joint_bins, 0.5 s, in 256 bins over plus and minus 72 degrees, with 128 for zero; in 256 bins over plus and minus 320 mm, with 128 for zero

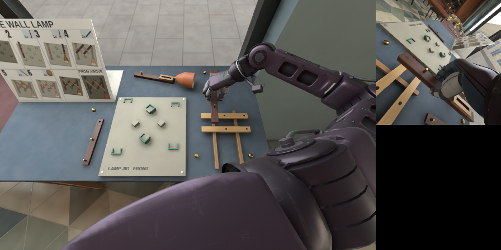R joints 17 74 -24 116 99 -60 -45, 389 -247 99, 3 3 -100, 37 93 4, 19, tips 13 24 104, 17 56 105, 3 56 105, -11 55 102, -23 52 92. Torso joints 652. Base. Head -22 63. Camera 108 -28 553, 42 -17 -89, -38 -92 0

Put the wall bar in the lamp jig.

156 86 104 138 85 112 172 15 128 128 128 128 128 128 128 128 128 128 128 128 128 128 128 128 128 128 128 128 128
